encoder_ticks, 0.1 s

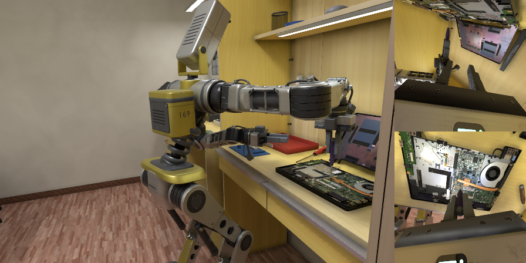R joints 83 103 -80 121 93 -92 -168, 280 -445 126, 0 0 -100, 10 -99 0, 13. L joints 32 -3 -89 108 -34 -42 62, 260 -273 140, 46 -89 0, 89 46 0, 36. Torso joints 311. Base. Camera -572 -837 399, 58 78 -22, 80 -60 -5
2994,3224,1134,3430,3104,1004,142,13,2415,2014,1033,3282,1660,1571,2750,36,311,0,0,2048

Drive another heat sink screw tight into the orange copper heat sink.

3013,3222,1112,3426,3099,1003,429,0,2416,2012,1033,3282,1663,1570,2749,36,311,0,0,2048
